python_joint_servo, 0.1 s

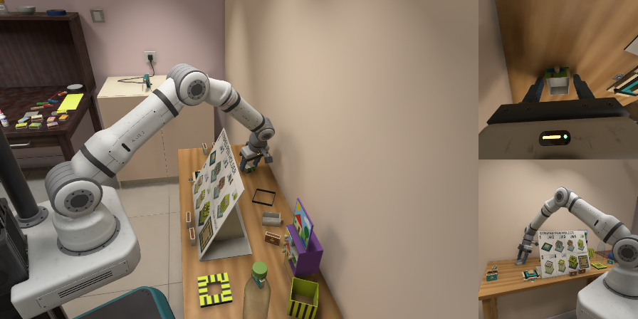R joints -5 53 79 27 49 -106, 697 127 23, -1 34 -94, -100 -3 0, 60. Torso joints 440. Base. Camera 90 -715 734, 46 70 -55, 84 -54 3
arm.servo_j([-0.079, 0.932, 1.386, 0.469, 0.861, -1.842])
arm.gripper.move(0.060)
torso.move(0.440)
base.move(0.000, 0.000, 0.000)

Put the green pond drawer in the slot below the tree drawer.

arm.servo_j([-0.078, 0.933, 1.386, 0.468, 0.864, -1.850])
arm.gripper.move(0.040)
